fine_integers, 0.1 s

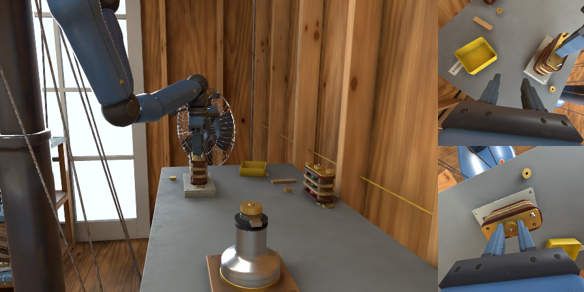R 387 119 990, 0 0 -100, 18 98 0, 29. L 461 290 1014, 23 -52 -82, -91 -41 0, 45. Base. Camera 312 -972 1227, 13 97 -20, 99 -14 0
38698,11900,98964,2887,31274,-16,2856,46145,29045,101422,22787,-14809,7142,4459,0,0,0

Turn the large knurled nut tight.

38731,11892,98959,9586,29912,-21,2409,46155,29037,101421,22788,-14810,7141,4459,-12,2,-2
